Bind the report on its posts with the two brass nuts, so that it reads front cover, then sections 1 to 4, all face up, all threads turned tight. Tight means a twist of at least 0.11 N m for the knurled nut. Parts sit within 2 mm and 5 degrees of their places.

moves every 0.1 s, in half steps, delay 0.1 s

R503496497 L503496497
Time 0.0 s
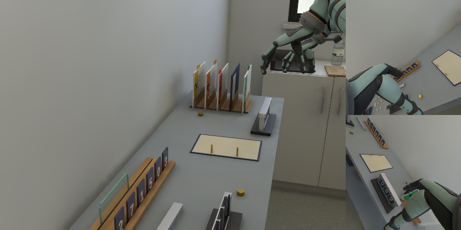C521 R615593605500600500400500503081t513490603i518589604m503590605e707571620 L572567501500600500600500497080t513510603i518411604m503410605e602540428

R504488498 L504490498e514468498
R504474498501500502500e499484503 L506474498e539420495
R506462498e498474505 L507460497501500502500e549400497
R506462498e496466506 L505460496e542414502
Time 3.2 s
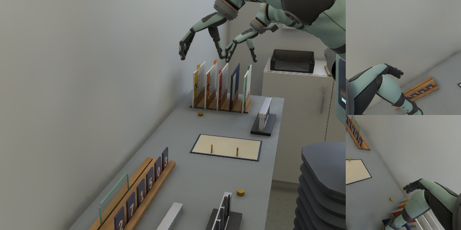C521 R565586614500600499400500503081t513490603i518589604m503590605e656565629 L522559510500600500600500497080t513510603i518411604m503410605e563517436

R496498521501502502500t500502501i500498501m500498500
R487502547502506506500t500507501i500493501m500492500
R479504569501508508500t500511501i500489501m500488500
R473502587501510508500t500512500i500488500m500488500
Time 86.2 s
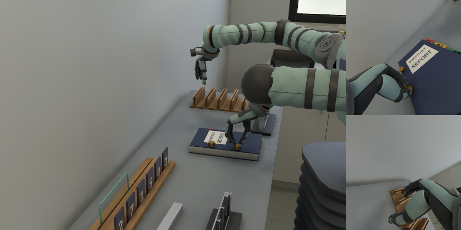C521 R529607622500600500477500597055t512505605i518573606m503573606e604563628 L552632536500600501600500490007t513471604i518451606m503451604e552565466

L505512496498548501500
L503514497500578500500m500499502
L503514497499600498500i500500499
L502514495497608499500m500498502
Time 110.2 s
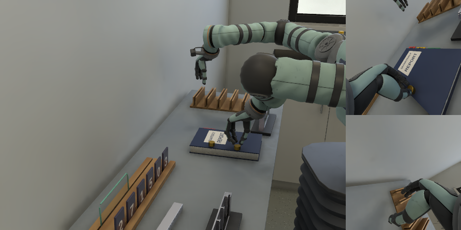C521 R529607622500600500477500597055t512505605i518573606m503573606e604563628 L552632536500600500592500461007t513471604i518451606m503451605e552556464

L503512497500466500500
L502512495498508501500
L502512495498542501500
L503512497499570498500m500499502
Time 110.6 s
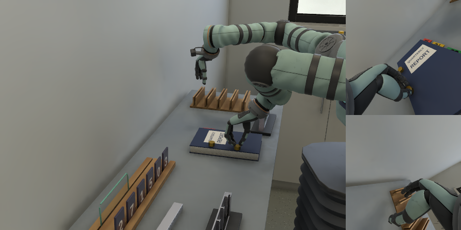C521 R529607621500600500477500597055t512505605i518573606m503573606e604563628 L552633536499600501597501474006t514470604i518451606m503451604e552557465

L503512497499592498500e477528423
L502514495497604499500e482516425
L504514494497608499500e489504442
L504514494499598498500t498500501m500498503e496486465
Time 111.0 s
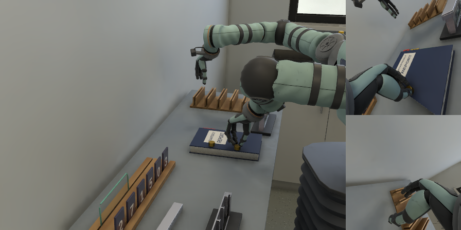C521 R529607621500600500477500597055t512505605i518573606m503573606e604564628 L553633536500600500557500418006t514470604i518451606m503452604e548558450

L502514495499578498500
L502514495500566500500
L498514496501564502500e496526495
L497514497500572500500t499501500m500497504e487608469
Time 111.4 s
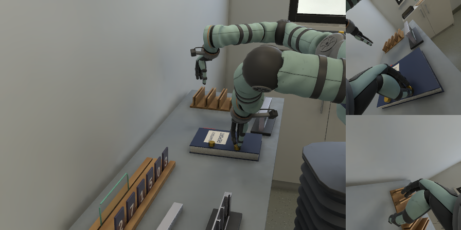C521 R530607622500600500477500597055t512505605i518573606m503573606e604564628 L553633536499600500501500400006t513471605i518451606m503453604e549554449

L498516494499580498500e493630479
L498516494499590498500m500495504
L498516494500600500500t497500499m500494504
L498516496502606499500
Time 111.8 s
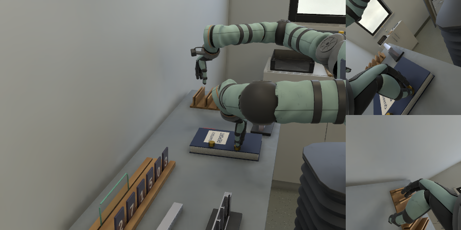C521 R529606621500600500477500597055t512505605i518573606m503573606e604564628 L553633536499600499442499419005t514470605i518451606m504453604e549575450

L497516497500608500500m500493504
L497508497500580500500
L497496499500536500500m499492505
L499492498m499491505
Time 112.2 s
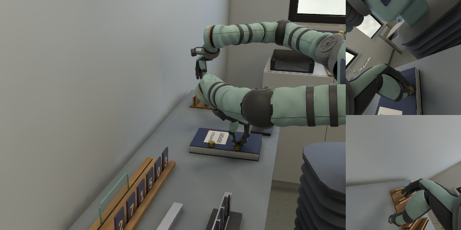C521 R529607622500600500477500597055t512505605i518573606m503573606e604564628 L553633535500600500404500471006t512470604i518451606m504453605e553578464

L502494499t501500501
hold
hold
Lt501500500m500500499
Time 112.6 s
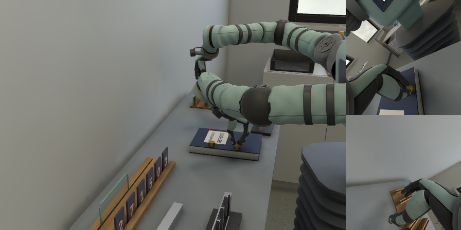C521 R529607621500600500477500597055t512505605i518573606m503573606e604563628 L552632535500600500404499473009t512471605i518451606m503446609e553577464

Lm500505497
L501496497502490499500e497494493
L502494495500448500500m500503498
L504494494500406500500
